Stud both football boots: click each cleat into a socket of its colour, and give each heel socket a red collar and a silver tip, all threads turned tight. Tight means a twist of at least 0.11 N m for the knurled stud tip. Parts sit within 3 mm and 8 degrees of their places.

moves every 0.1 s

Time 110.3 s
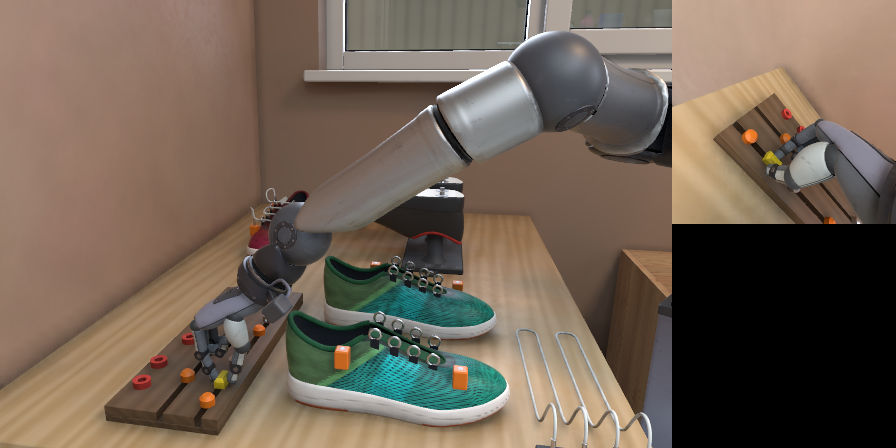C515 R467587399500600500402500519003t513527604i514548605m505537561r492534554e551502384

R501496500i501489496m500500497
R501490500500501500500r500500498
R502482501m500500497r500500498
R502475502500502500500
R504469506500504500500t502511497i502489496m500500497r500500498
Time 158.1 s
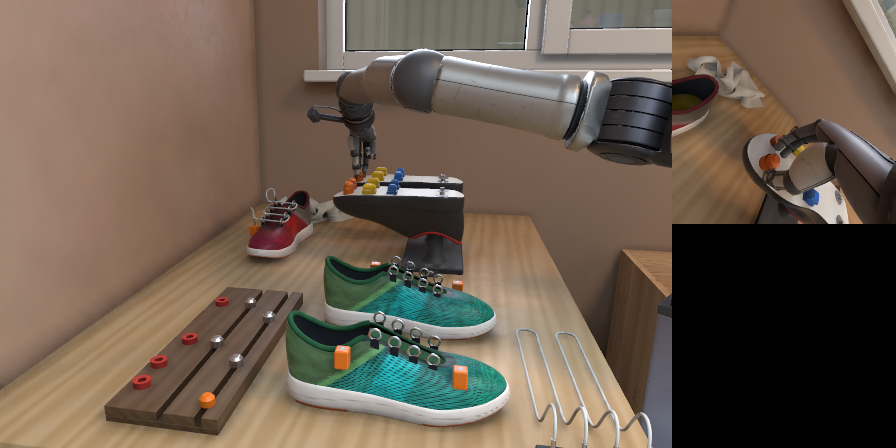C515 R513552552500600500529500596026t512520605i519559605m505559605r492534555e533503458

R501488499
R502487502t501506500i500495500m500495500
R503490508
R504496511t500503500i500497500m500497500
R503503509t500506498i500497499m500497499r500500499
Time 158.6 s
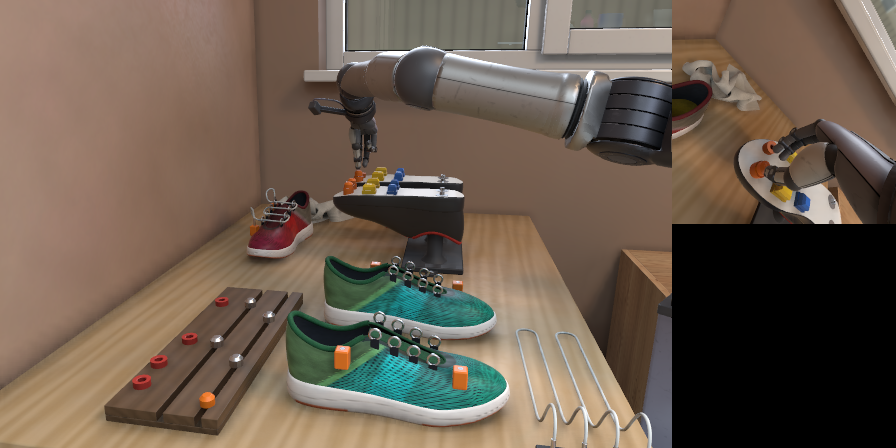C515 R513549555500600500529500596017t513525605i519554605m505554605r492534555e534503460

R502508504t500501500i500499500m500499500r499500500
R501511501500500500500i500499500m500499500r500500501
R501514500r500500501
R500519501
R500521502t499496501
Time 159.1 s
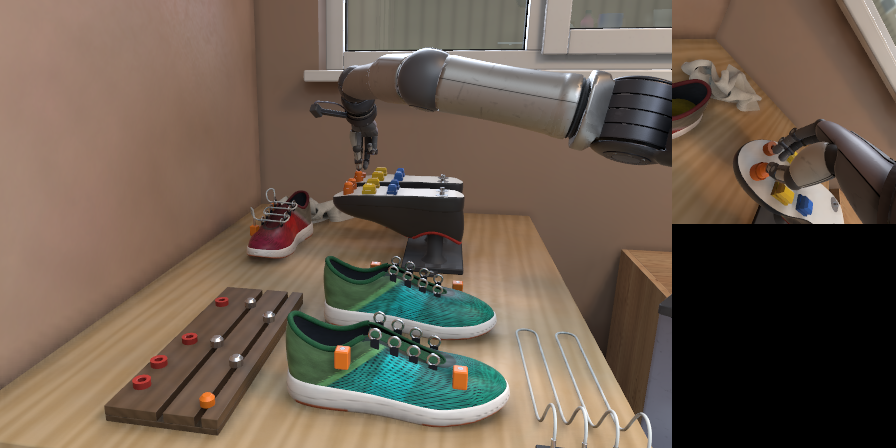C515 R514550555499600501528499596011t514529603i519553605m505553605r492534556e534504462

Rt499495501
Rt498494502
Rt498493503
Rt498492503
Rt498491503
R500518504t497490503
R500513503t497489503
R500506503t497488503
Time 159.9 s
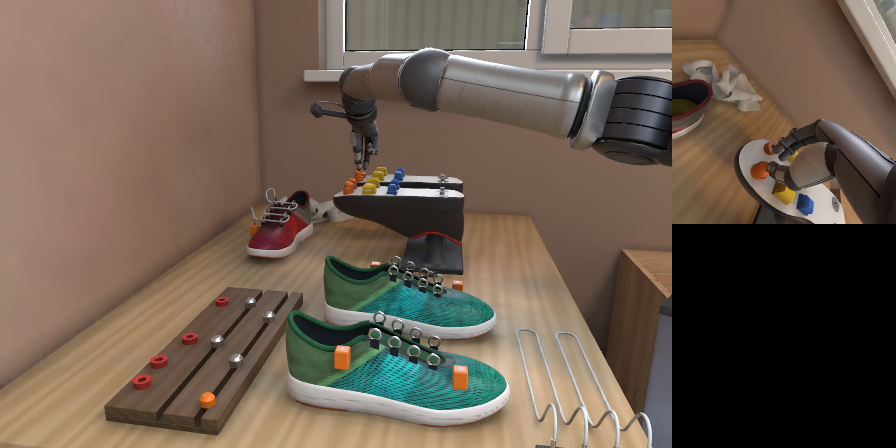C515 R513550555499600501528500596011t514530603i519553605m505553605r492534556e534504462

R500498502t497488503
R499490498t497482503i500505500m500505500
R496478485500498499500t498482502m500506500e495492484
R491468469501494499500t499487500e491486469
R486465448501486500500t501503499e489476448
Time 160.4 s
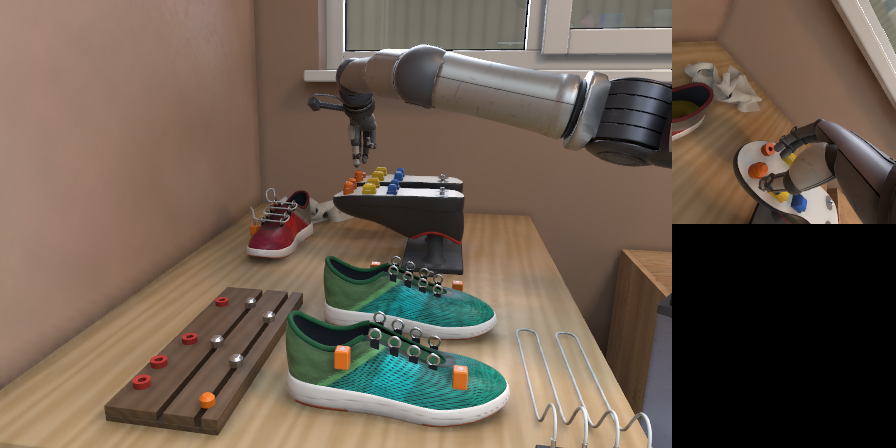C515 R513547554500600499528501596033t511512606i519557605m505558605r492534556e533501458

R481471433500479500500t502508499e492470434
R477479424500473500500t502508499e498468427
R476485420500471500500
R476489419500471500500
R476492418500471500500
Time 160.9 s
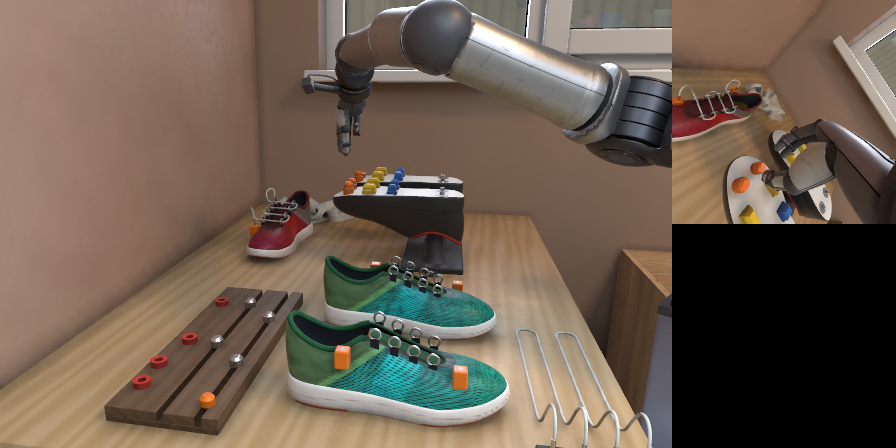C515 R504536523499600500492500600027t513519605i519558605m505559605r492534556e534488429

R476495418500471499500
R475497418500470499500e527479445
R475499418500470500500e529483450
R475501418499470500500
R475503418499471500500
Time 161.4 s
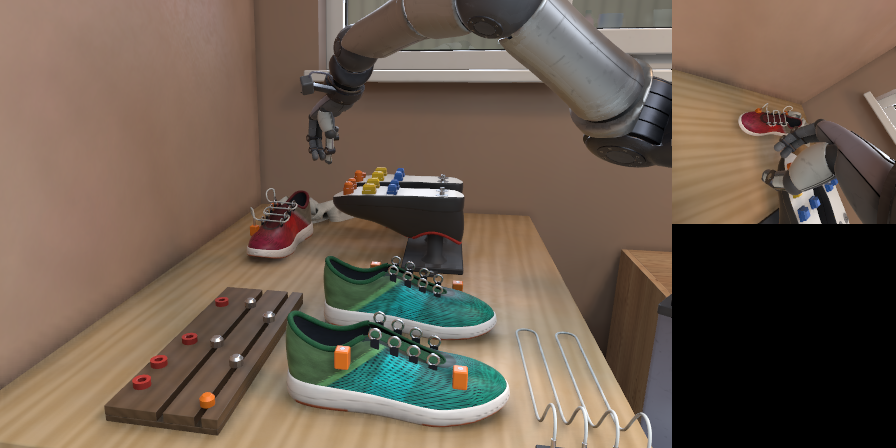C515 R495535492500600501456499590026t513519605i519558605m505559605r492534556e545479406

R476504418499471500500
R476506418500471500500e529491471
R475508419500470500500e526494475
R475511419500470500500e522497480
R475513419499470500500e518497485
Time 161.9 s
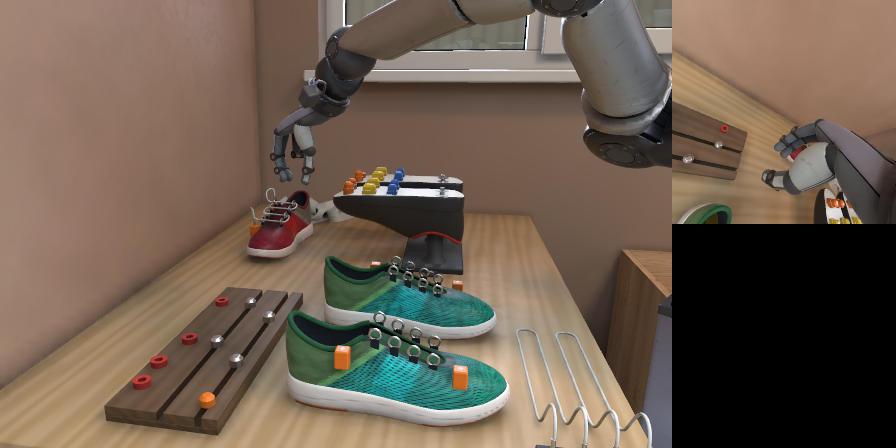C515 R484538455500600501420499560026t513519605i519558605m505559605r492534556e558476394

R476515420499470500500e514499488
R476517420499470500500
R476521421500470500500
R477525422500471500500
R478530424500471500500e492509498
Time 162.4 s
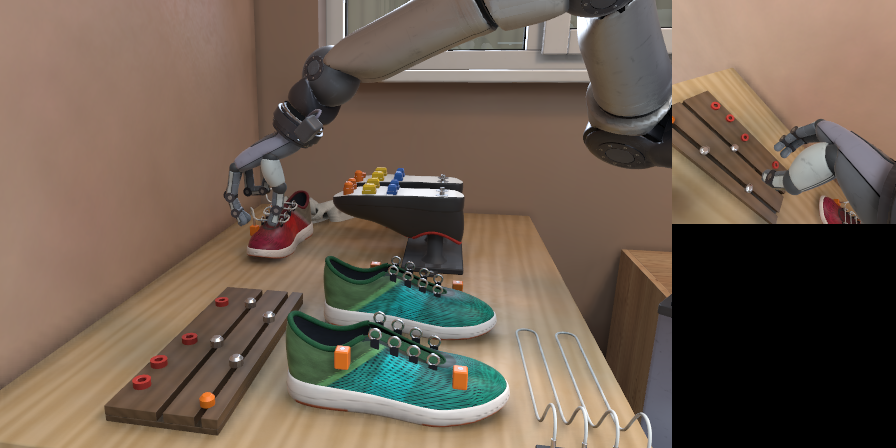C515 R474546422500600501402500522026t513519605i519558605m505559605r492534556e561476390

R478534426499471500500e486513501
R479541430499470500500e480518504
R481548436499471500500e474523507
R485552449499474501500e472526509
R489553462499479501500e472527511
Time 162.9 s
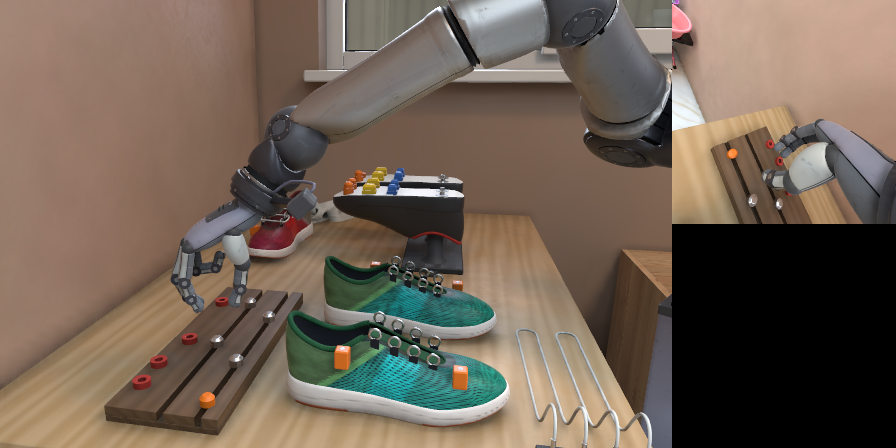C515 R466564394501600501402501481026t513519605i519558605m505559605r492534556e553484391

R493548477499486501500
R497540488500492500500
R499526495500496500500
hold
hold
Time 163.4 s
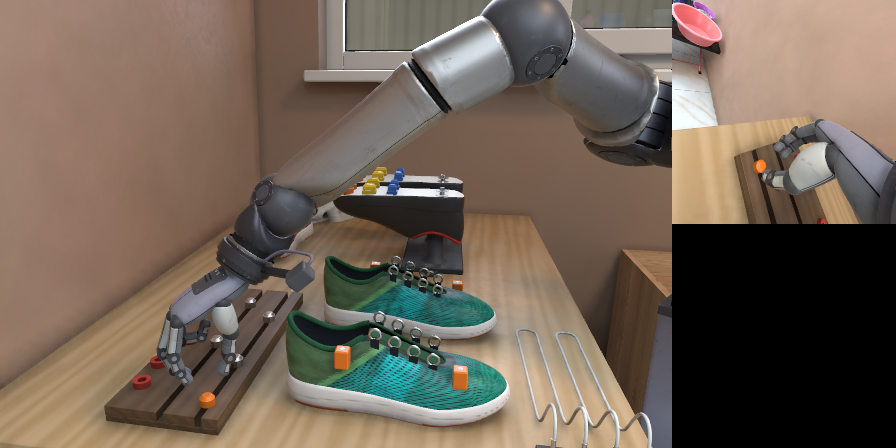C515 R464579388500600500405501468026t513519605i519558605m505559605r492534556e546492394

hold
hold
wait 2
R502499501
hold
hold
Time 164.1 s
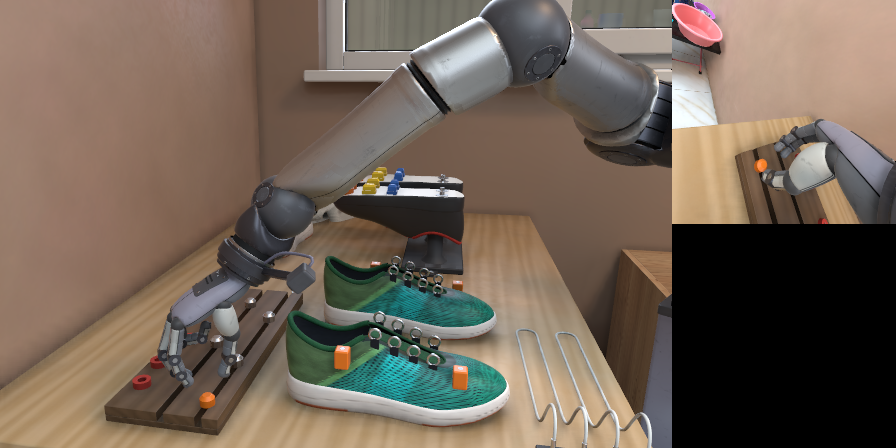C515 R465579388500600500405500468026t513519605i519558605m505559605r492534556e546492394

R501498501
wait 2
R501505500
R501512499
R502517499
R502517500
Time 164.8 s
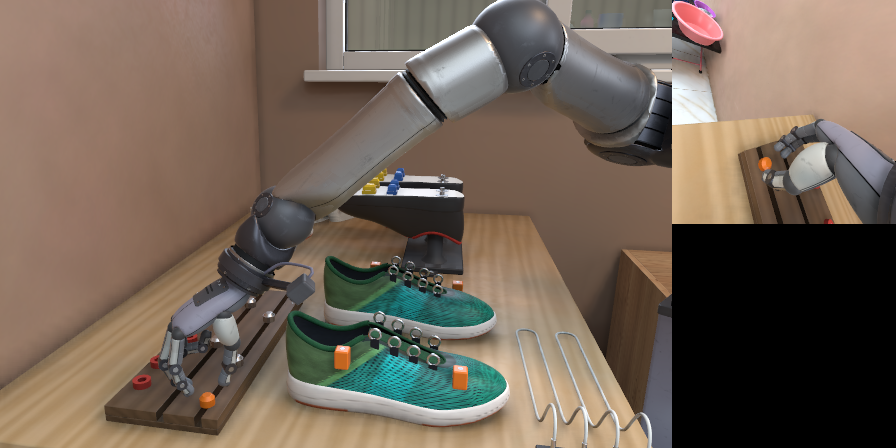C515 R465583388500600500405500467026t513519605i519558605m505559605r492534556e545494395

R502513500
R501508500t500505500i500496500m500496500
R501505500t500506500i500495500m500495500
Ri500495500m500495500
Rt500505500i500495500m500495500
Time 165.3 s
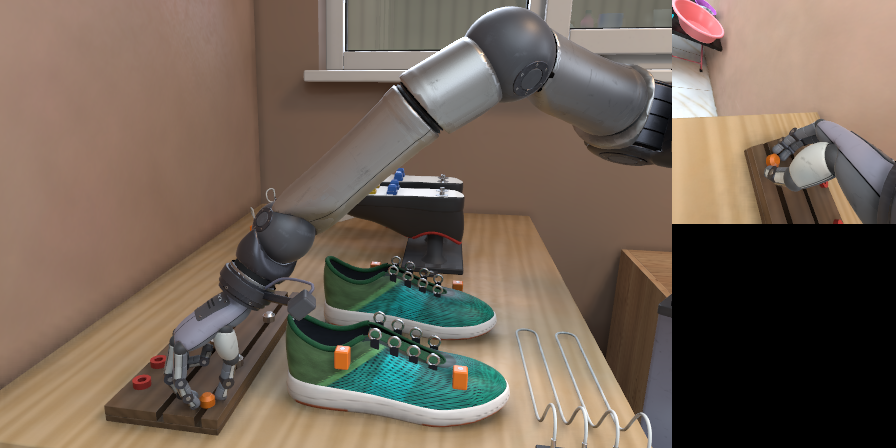C515 R465587388500600500405500468016t513525605i520553605m505554605r492534556e544496395

Rt500505500i500495500m500495500
Rm500495500
Rt500500499i500500499m500495500
Rt500505498i500497499m500499499
Rt501510497i499495499m500498498r500500498
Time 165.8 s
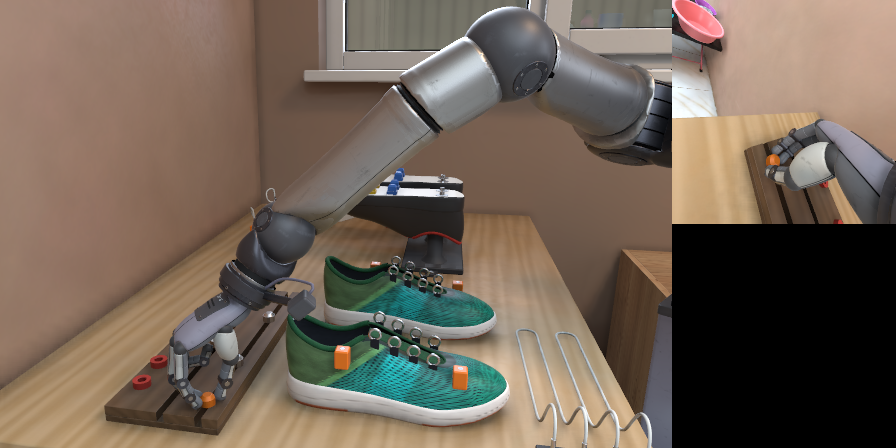C515 R465587388500600500405500468012t512526605i520551605m505549606r492534556e544496395

R501496500t501512497m500498498
R502490500i499495498m500496498r500500497
R502482501500501501500t501509498i499494498
R502475503500502501500r500500498e509486496
R504468507500504500500t501510497r500500498e512481496
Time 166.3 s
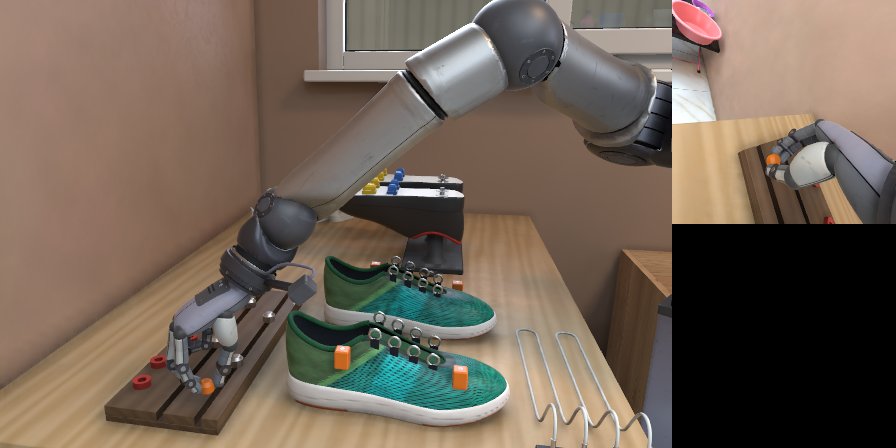C515 R465581389500600500405500469010t512527605i520551606m506550605r492534552e545493395

R505461513500506500500e514477496
R508453523500509500500r500500498e518470498
R512447535500512500500r500500498e521466500
R516445548500514500500i499493498r500500498e523463504
R520447559500516500500t501511497m499495498r500501498e522464508
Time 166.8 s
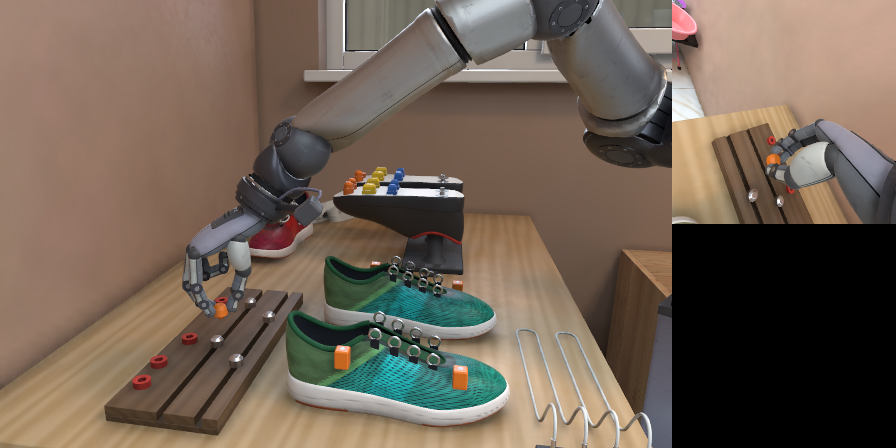C515 R468562401500600500401500483010t512528605i520551606m506550605r492534549e552481395

R523452568500517500500t502512497e519466512
R524458573500517500500t502512496i499493497r500501499e516470515
R525463575500517500500r500501499e513474517
R526468577500517500500t502512496m500495498
R527473578501517499500
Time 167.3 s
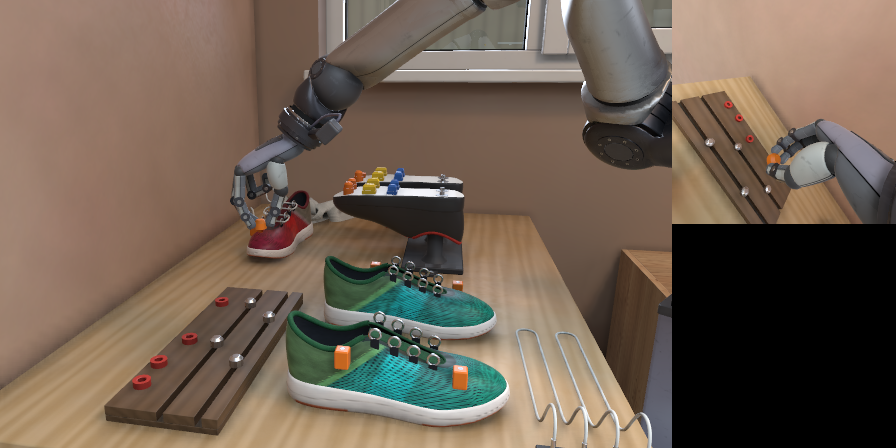C515 R477546432499600499400499507009t513528604i521551605m505549605r492535547e559468401

R527477580501517499500
R527480581501517499500e498488526
R526483581500517500500e495491527
R526485581500517500500
R527487581500517500500
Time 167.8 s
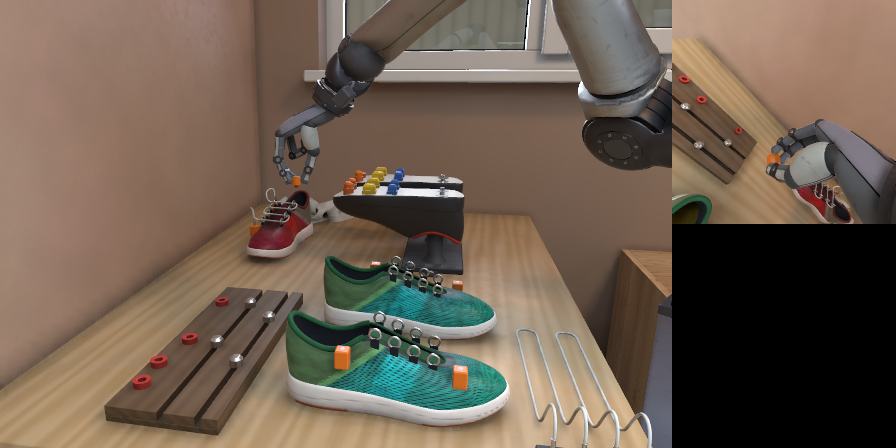C515 R487538465500600499405500531009t513528604i521551605m505549605r492535547e558463413

R527489582501517500500i498492497r500501499
R527491582501518500500e487500537
R527493582501518500500e485504539
R527495582501518500500e484508542
R527497582501517500500e485510546
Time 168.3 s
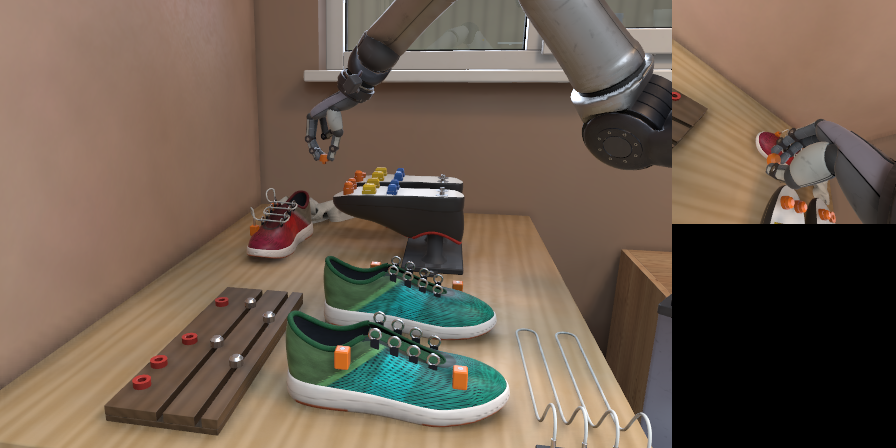C515 R497535500500600500416500553009t513528604i521551605m505549605r492536546e553462429

R527499583501517500500e485514549
R527500583500517500500e486518551
R527503582500517500500e488522553
R527506581500517500500e490527555
R526509581501517500500
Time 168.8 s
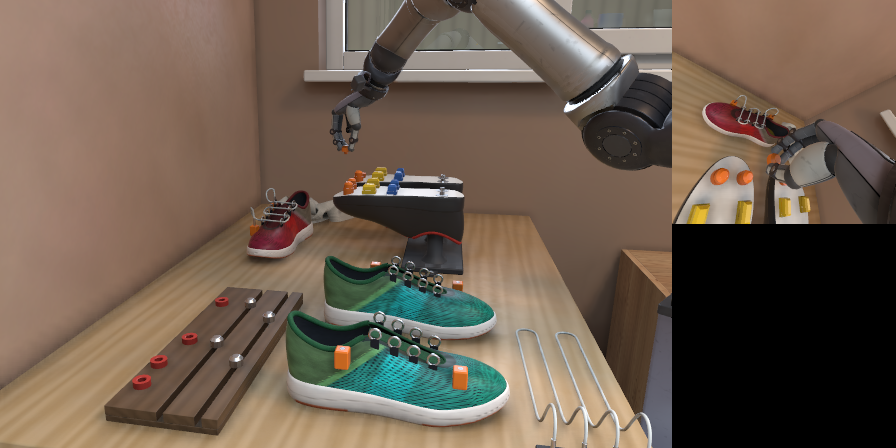C515 R507537534500600499431501572009t513528604i521551605m505549605r492536546e547470450

R525512576501516500500
R522515569501514500500
R518519555501511500500
R513522541
R508520525
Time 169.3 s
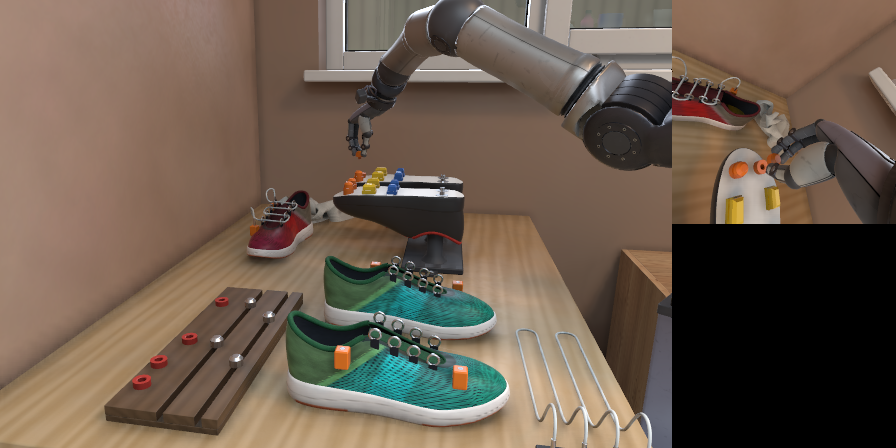C515 R514544560500600499444501583009t513528604i521551605m505549605r492536546e546483470

R504513512
R502505504501501500500
hold
hold
hold
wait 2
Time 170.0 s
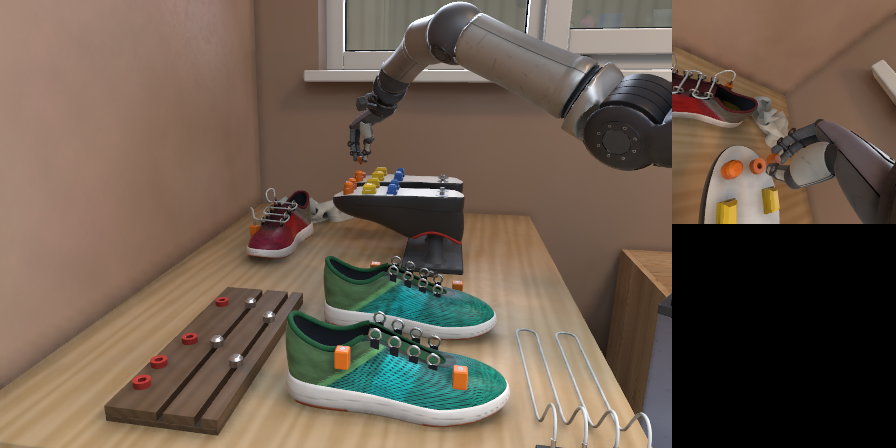C515 R514546562500600500444500583009t513528604i521551605m505549605r492536546e547486473

R500499498
R500499497
hold
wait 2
R501504498i498491497e497505500
R501509498e496507500
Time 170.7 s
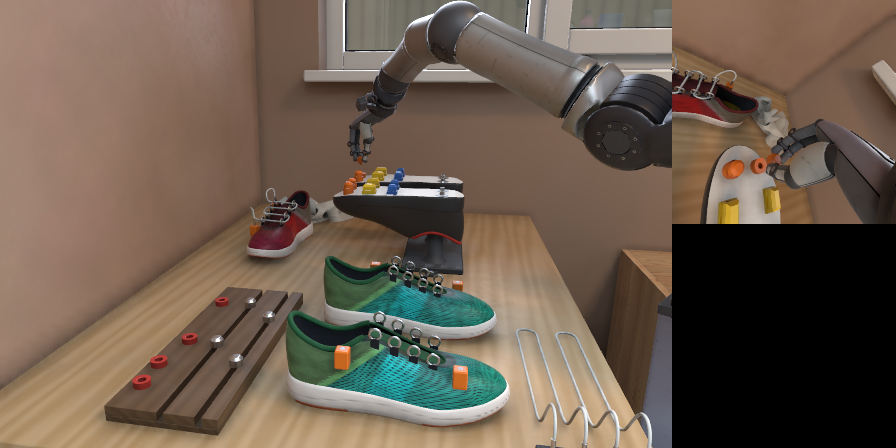C515 R514547562500600500444500583009t513528604i521551605m505549605r492536546e547486473

R502513498e495509501
R501512498e496508501
R501511499e497508502
R501508499e498506502
R501505499
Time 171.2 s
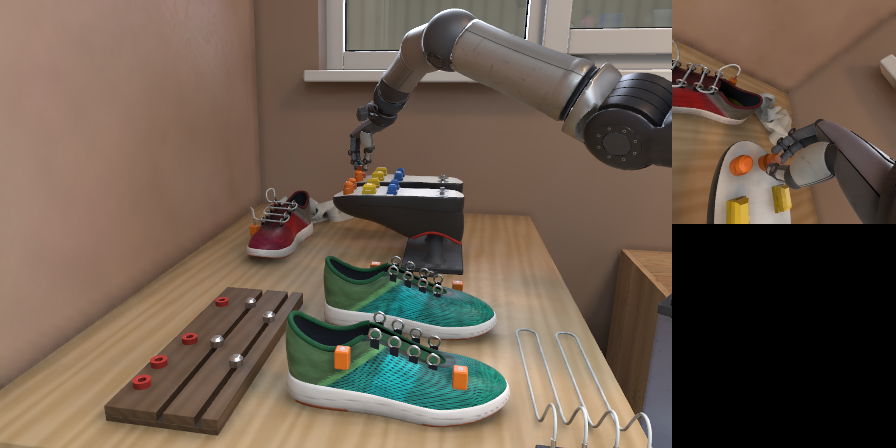C515 R515552562500600500444500583009t513528604i521551605m505549605r492536546e545489473

hold
hold
hold
Rt502509497i498493498m500497498
Rt501503499i499498499m500499499
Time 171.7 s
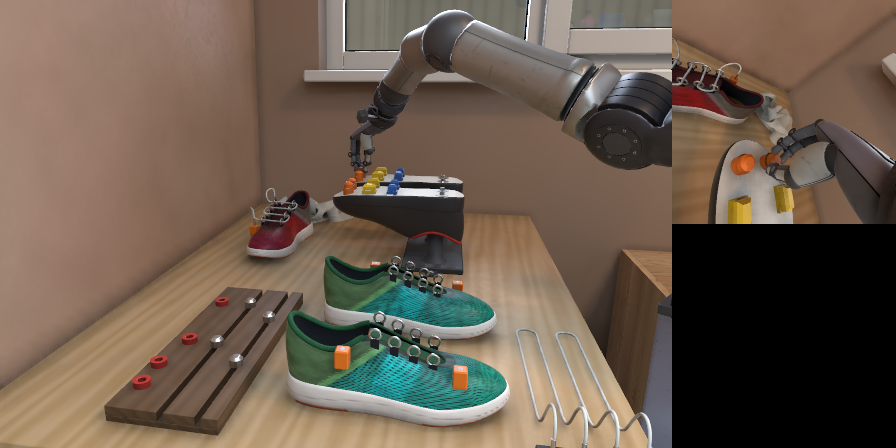C515 R515552562500600500444500583010t513528604i520551605m505549605r492536546e545489473

Rt500499500i500501500m500501500
Rt500498500i500502500m500502500
Rt500497500i500503500m500503500
Rt500496500i500504500m500504500
Rt500494500i500505500m500507501r500499504
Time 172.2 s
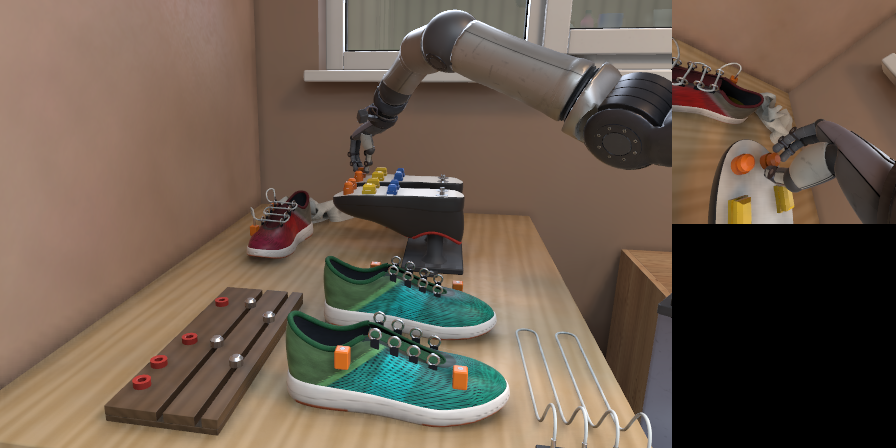C515 R515552562500600500444500583019t513524605i521556605m505554605r492536547e545489473

Rr500497505
Rr500498506
Rt500499500r500499505
hold
R500498499r500500502
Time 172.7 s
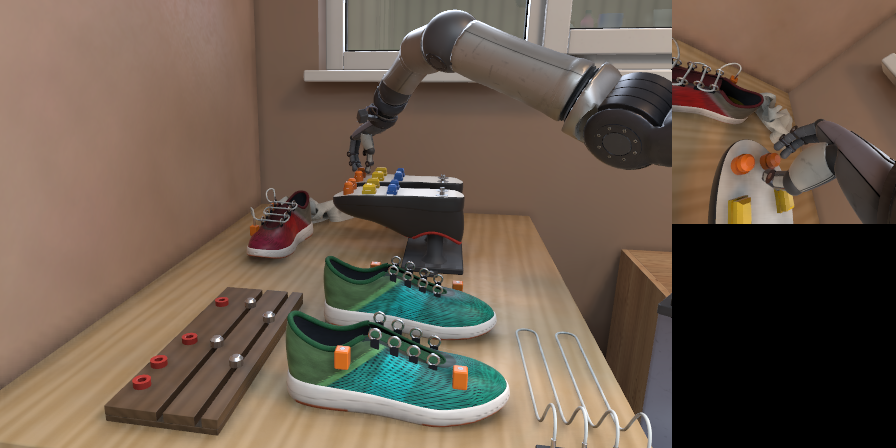C515 R515552562500600500444500583026t513520605i520559605m505558606r492534554e545489473

R500496499
R500491499r500500501
R500486499t500505500i499495500m500495500
R496487504
R493492508t500505500i500495500m500495500
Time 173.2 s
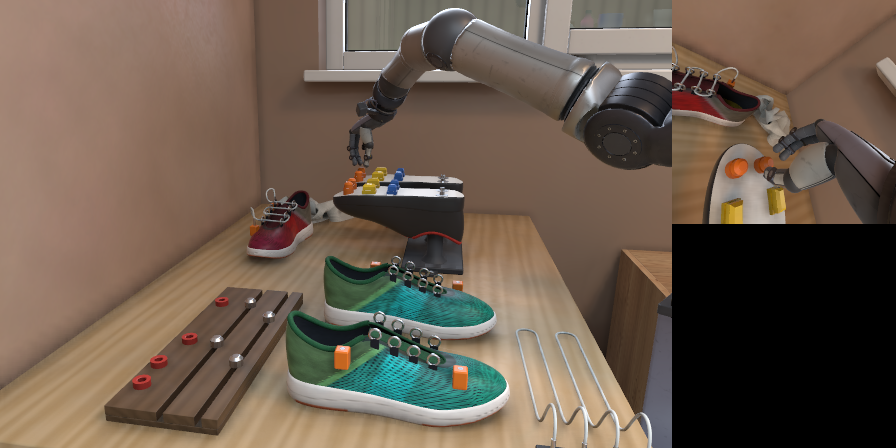C515 R514549562500600500444500583018t513524605i520554605m505554606r492534555e545489473

R493500508t500504499i500498499m500498499
R496506505t500502500i500499500m500499500
R498509502
R500512500
R500516500
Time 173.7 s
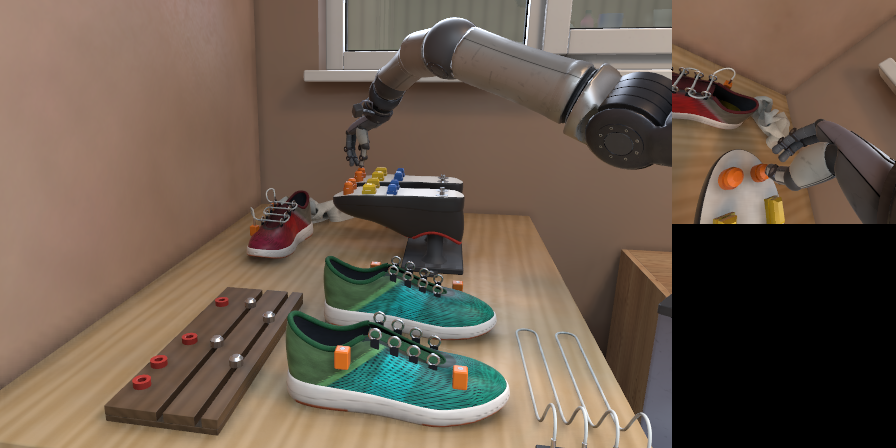C515 R512550564500600501444500583013t513527604i520553605m505553606r492534555e545492475

R500520501
R499520501t500498501
R499520502499500500500
Rt500497501
hold
Rt501496502
Rt501496502
R500516502t501495502
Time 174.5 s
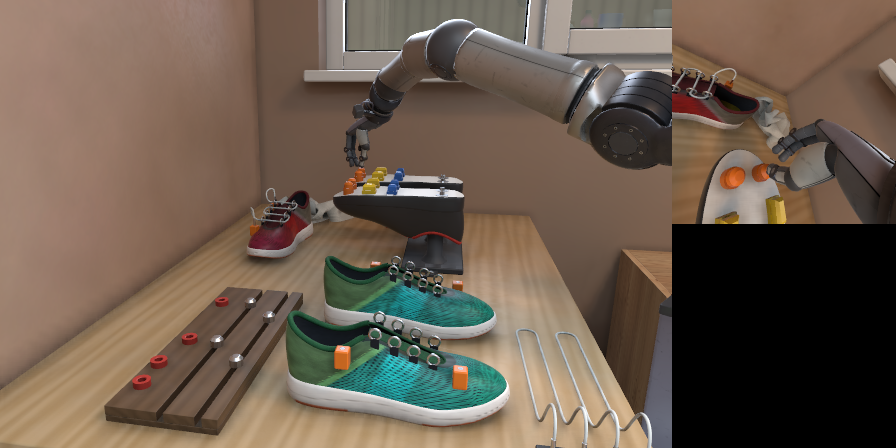C515 R512550564500600501444499583012t512528604i520553605m505553606r492534555e546493476

R500510502
R500503501t501494502
R500494501
R498484494t501485502i500508500m500508500
R493471483t501484501
